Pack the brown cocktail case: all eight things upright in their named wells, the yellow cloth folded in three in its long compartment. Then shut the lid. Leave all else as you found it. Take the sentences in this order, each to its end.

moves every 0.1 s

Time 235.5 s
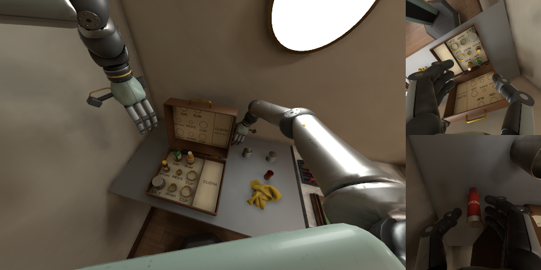C548 R555676399465594500499500400043t500469645i523529646m500529646r477529646e576574326 L450579337500600500431500573073t500546645i523456646m500455647r477456646e404494277 E492548

hold
Rt500506500i500495500m500495500r500495500
Rt500506500i500496500m500496500r500496500
Rt500506500i500496500m500496500r500496500
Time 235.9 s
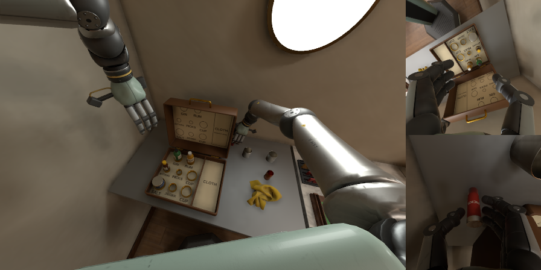C548 R555676399465594500499500400030t500476645i523524646m500524646r477524646e576574326 L450579337500600500431500573073t500546645i523456646m500455647r477456646e404494277 E492548

Rt500506500i500496500m500496500r500496500
Rt500506500i500496500m500496500r500496500
Rt500506500i500496500m500496500r500496500
Rt500506500i500496500m500496500r500496500
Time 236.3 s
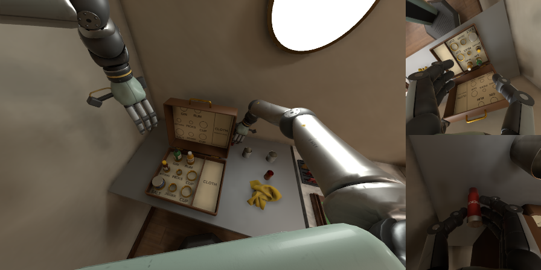C548 R555676399465594500498500400021t500481645i523519646m500520647r477520646e576574326 L450579337500600500431500573073t500546645i523456646m500455647r477456646e404494277 E492548

Rt500500499i500496500m500501500r500496500
Rt500499499i500496500r500496500
Ri500496500r500496500
Ri500496500m500499500r500496500
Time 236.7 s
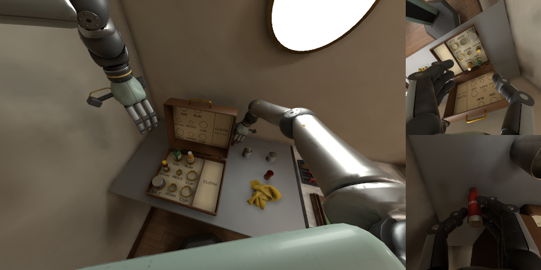C548 R555676399465594500498500400023t500481645i523514646m500521647r477514646e576574326 L450579337500600500431500573073t500546645i523456646m500455647r477456646e404494277 E492548

Ri500496500r500496500
Ri500496500r500496500
Ri500495500r500496500
Ri500501500r500495500
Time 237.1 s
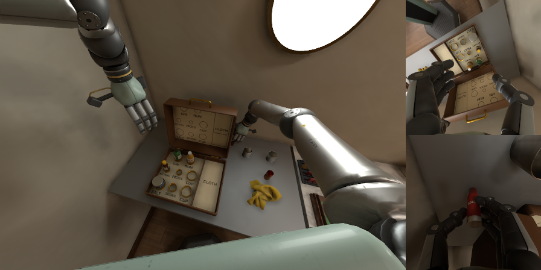C548 R555676399465594500498500400022t500480645i523511647m500521647r477510646e576574326 L450579337500600500431500573073t500546645i523456646m500455647r477456646e404494277 E492548

Rr500495500
Rr500495500
Rt500506498i500496499m500496499r500498499
Rt500517493i500489496m500490497r500494496
